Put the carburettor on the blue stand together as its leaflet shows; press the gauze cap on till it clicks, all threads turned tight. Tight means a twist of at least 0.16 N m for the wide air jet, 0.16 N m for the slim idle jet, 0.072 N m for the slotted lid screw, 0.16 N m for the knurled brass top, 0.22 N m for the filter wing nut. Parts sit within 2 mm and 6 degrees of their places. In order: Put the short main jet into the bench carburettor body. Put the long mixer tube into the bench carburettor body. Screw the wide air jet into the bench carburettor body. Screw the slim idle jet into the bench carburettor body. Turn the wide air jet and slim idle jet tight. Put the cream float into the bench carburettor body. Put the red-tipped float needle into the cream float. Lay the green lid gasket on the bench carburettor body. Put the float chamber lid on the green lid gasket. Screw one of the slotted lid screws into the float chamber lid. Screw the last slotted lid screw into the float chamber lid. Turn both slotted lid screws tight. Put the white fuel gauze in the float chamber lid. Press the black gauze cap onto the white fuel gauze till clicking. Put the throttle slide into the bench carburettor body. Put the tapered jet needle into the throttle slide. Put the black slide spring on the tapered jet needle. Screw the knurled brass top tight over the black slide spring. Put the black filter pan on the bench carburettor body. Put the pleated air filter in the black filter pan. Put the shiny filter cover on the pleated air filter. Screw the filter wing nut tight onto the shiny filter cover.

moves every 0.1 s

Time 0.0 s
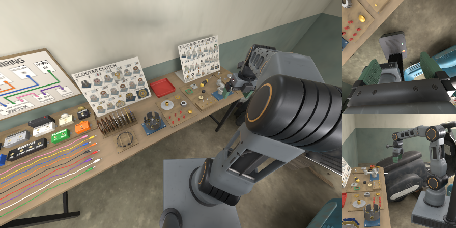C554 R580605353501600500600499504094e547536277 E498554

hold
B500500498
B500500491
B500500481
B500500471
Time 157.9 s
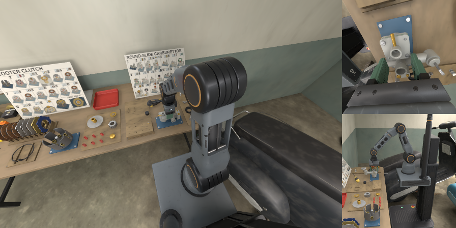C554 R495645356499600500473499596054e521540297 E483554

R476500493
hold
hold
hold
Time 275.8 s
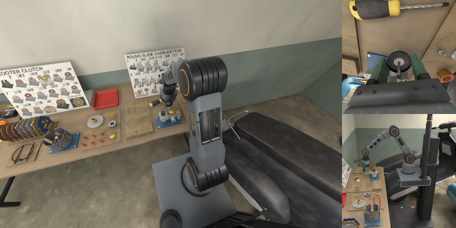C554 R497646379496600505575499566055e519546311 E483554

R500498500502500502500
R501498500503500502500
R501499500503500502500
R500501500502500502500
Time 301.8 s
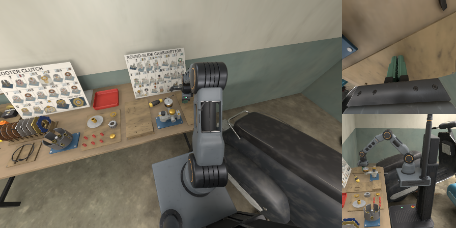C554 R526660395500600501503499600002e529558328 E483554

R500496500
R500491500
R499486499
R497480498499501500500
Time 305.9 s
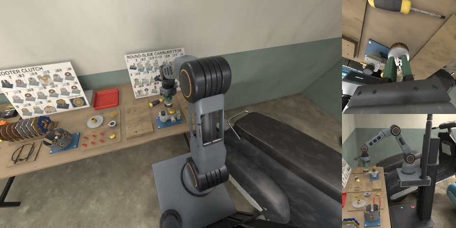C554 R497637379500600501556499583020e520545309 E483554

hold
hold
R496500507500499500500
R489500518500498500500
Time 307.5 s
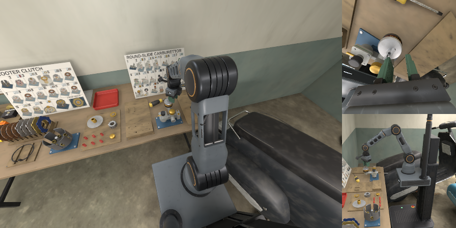C554 R503637379500600501546499589031e522544308 E483554

R471500509499498500500
R471500516500498501500
R480501518500497501500
R492500518
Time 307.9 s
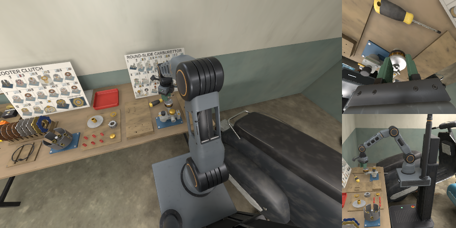C554 R493637384500600500543500590032e518548313 E483554

R504500514500498500500
R515500509501497500500
R524500501501497500500
R530500493500498500500
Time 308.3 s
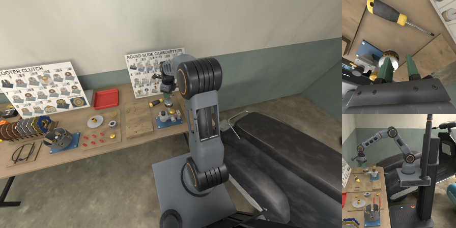C554 R498637388500600501540500592034e519549315 E483554

R529500487500497500500
R524500483500497500500
R508500483500497499500
R496500486500497499500
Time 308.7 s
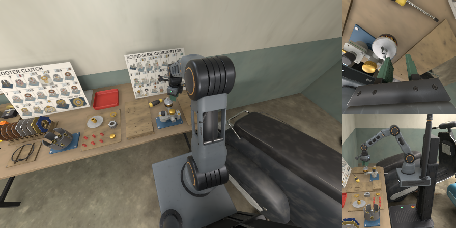C554 R506637382500600501536499593031e523545310 E483554

R484500491499497500500
R474500497499497500500
R470500505500497500500
R468500511500497500500
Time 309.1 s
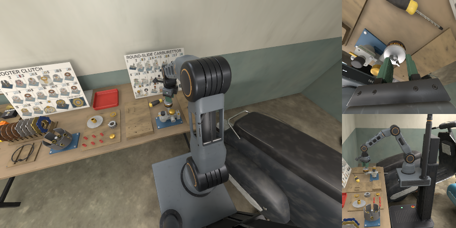C554 R497637381500600501532499595032e520546310 E483554

R477500515
R489500517500498501500
R503500514500497501500
R515500511
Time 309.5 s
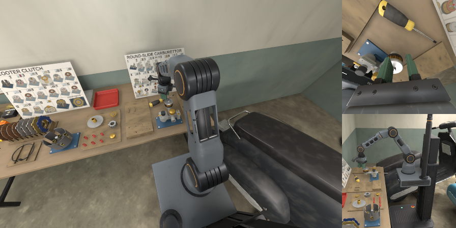C554 R492637387500600500529500596033e517549315 E483554

R524500504500498500500
R530500497500497500500
R531500491501497499500
R525500486500497500500
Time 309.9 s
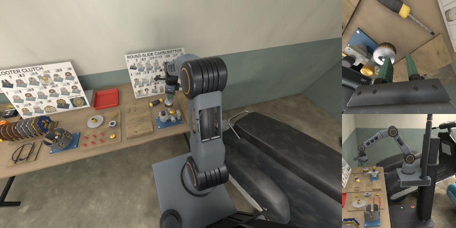C554 R503637386500600500526500597032e521547313 E483554

R510500484500497500500
R498500485500497499500
R486500489500497499500
R475500494500497500500
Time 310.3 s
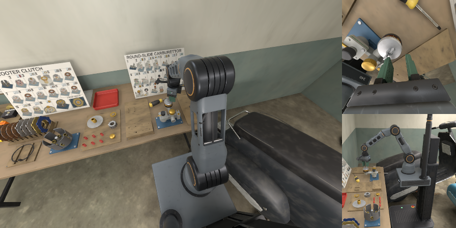C554 R503637381500600501522499598031e522545309 E483554

R470500501499497500500
R468500508
R476501513500498500500
R487501515500497501500
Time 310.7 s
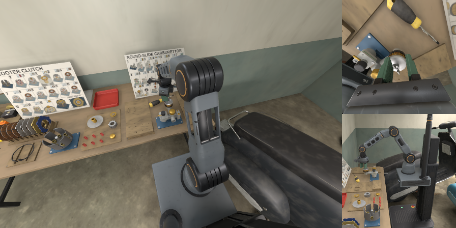C554 R492637383500600500518500598032e517548313 E483554

R500500514500497501500
R512500513501498500500
R524500507501498500500
R531500501500497500500
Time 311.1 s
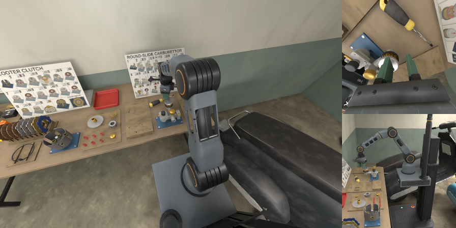C554 R495638388499600501515499599034e518549315 E483554

R531500494500497500500
R525500488500497500500
R512500486500497499500
R501500485500497499500
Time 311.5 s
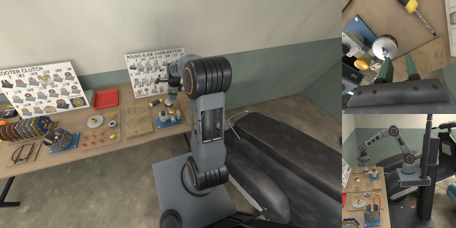C554 R505638384500600501511499599031e522546312 E483554

R488500487
R477500491499498500500
R477500494499498500500
R485500494
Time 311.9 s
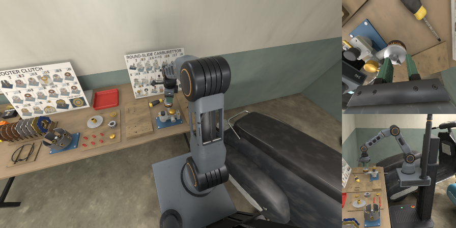C554 R498638380500600500508500600032e520545310 E483554

hold
R500499498
hold
hold
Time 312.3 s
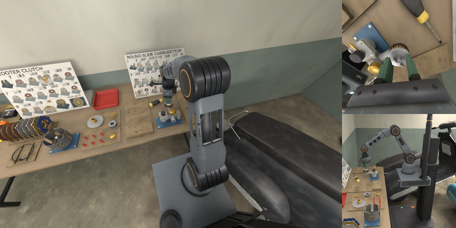C554 R497637379500600500508500600032e520545309 E483554

R500500500500500500468
hold
hold
hold
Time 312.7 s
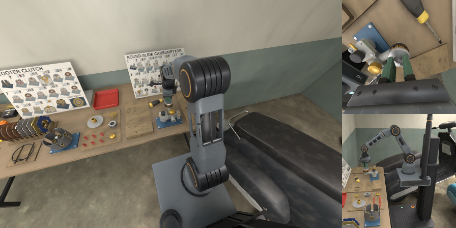C554 R497637379500600500507500600015e520545309 E483554

hold
hold
hold
hold
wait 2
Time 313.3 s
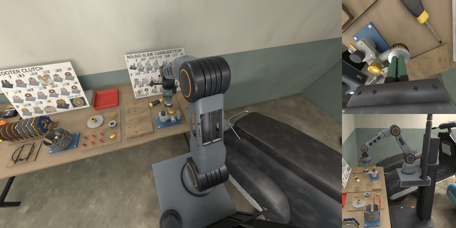C554 R497637379500600500508500600002e520545309 E483554

R500500500500518500500
R500500500500536500500
R500500500500543500500
R500500500500544500500
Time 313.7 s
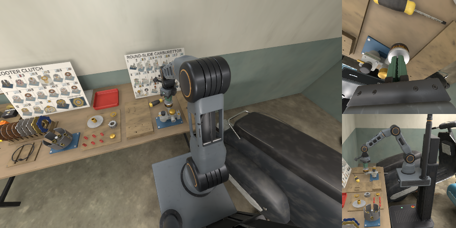C554 R497637379500600501554499584002e520545309 E483554

R500500500500544500500
R500500500499544500500
R500500500499544500500
R500500500500545500500
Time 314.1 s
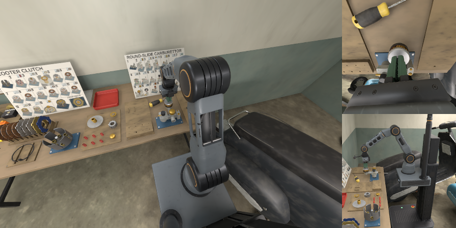C554 R497637379500600501594500534002e520545309 E483554

R500500500500544500500
R500500500500544500500
R500500500500544500500
R500500500500545501500
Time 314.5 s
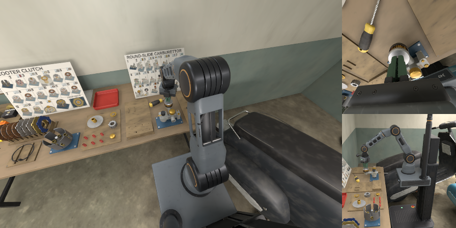C554 R497638379500600501595500470002e520545309 E483554

R500500500500545501500
R500500500499545500500
R500500500499545500500
R500500500500542501500
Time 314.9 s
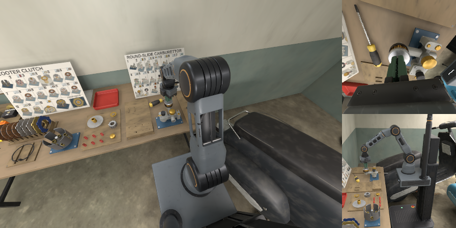C554 R497638379500600501558500418002e520545309 E483554

R500500500500527501500
hold
hold
hold
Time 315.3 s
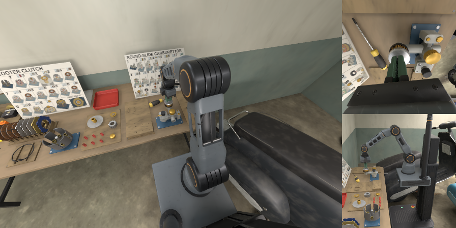C554 R497638379500600501544501410002e520545309 E483554

R500500500500509500500
R500500500500515500500
R500500500500512500500
hold
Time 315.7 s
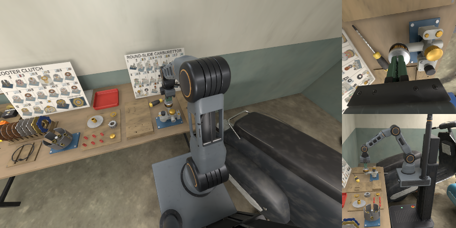C554 R497638379500600501532501405002e520545309 E483554

hold
R500500500500501500515
hold
hold
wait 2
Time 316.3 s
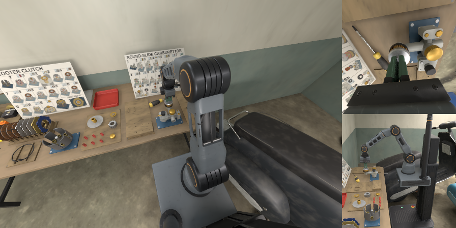C554 R497638379500600501531501405009e520545309 E483554

hold
hold
R500497500
R500491500
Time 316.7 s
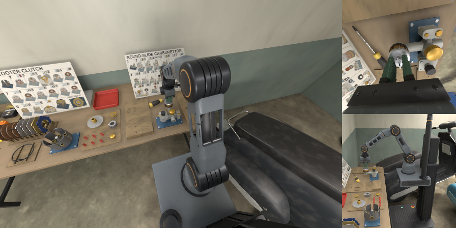C554 R497637379500600501531501405017e520545309 E483554

R501478497
R503467492500498501540
R509464479500488501540
R516469466500478500540
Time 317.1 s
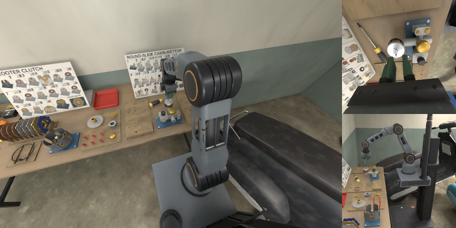C554 R499625375499600501537501407023e523541300 E483554

R521471455500472499540
R523472451500470499540
R520476456499473500540
R516482465499479500540
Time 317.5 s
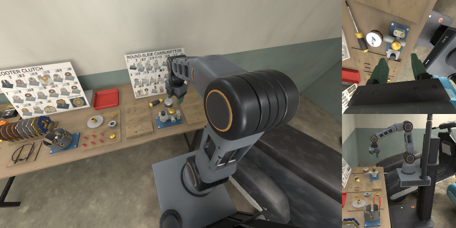C554 R508614356500600501571501430059e530535279 E483554

R510489478499487500535
R506494488499493499500
R502498496
hold
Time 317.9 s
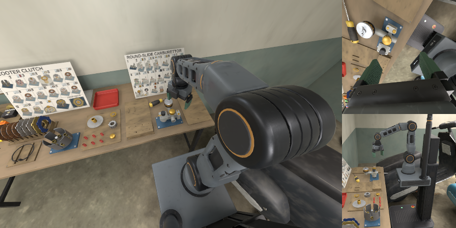C554 R511610349500600501580500440094e532535271 E483554

R500500500500500500500
hold
hold
hold
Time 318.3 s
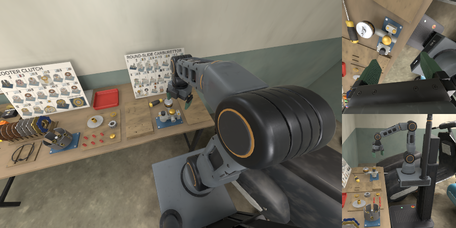C554 R511610349500600501580500440094e532535271 E483554

hold
hold
hold
hold
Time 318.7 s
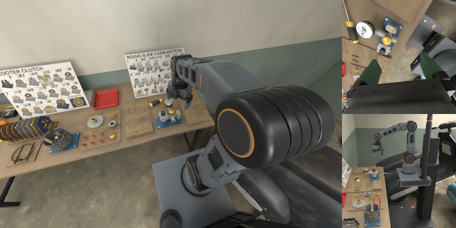C554 R511610349500600501580500440094e532535271 E483554

done
